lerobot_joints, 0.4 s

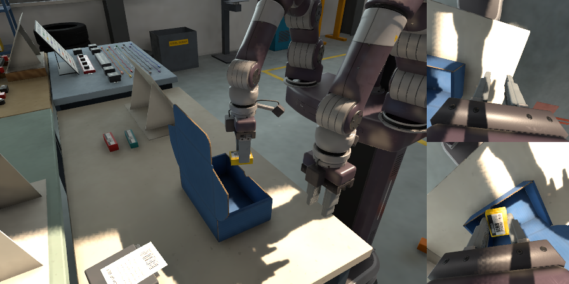R joints -24 29 21 85 0 46 52, 456 -3 956, -1 -1 -100, 46 89 -1, 41. L joints 7 36 -8 122 0 30 -8, 419 238 938, -1 -1 -100, 0 100 -1, 32. Torso joints 707. Base. Camera 865 545 1404, -43 -74 -52, -85 52 -3
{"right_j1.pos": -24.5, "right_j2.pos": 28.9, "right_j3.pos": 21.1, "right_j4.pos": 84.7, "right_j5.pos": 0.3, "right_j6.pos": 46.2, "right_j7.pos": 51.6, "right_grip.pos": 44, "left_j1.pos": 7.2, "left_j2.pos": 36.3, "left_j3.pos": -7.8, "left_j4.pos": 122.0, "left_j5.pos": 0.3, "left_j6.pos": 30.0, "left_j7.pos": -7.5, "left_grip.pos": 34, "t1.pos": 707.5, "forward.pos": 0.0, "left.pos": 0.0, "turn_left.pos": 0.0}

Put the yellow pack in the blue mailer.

{"right_j1.pos": -24.7, "right_j2.pos": 29.1, "right_j3.pos": 20.9, "right_j4.pos": 84.3, "right_j5.pos": 0.2, "right_j6.pos": 46.4, "right_j7.pos": 51.9, "right_grip.pos": 35, "left_j1.pos": 7.6, "left_j2.pos": 36.4, "left_j3.pos": -7.8, "left_j4.pos": 121.8, "left_j5.pos": 0.5, "left_j6.pos": 30.1, "left_j7.pos": -8.1, "left_grip.pos": 34, "t1.pos": 707.5, "forward.pos": 35.0, "left.pos": -95.8, "turn_left.pos": 11.0}
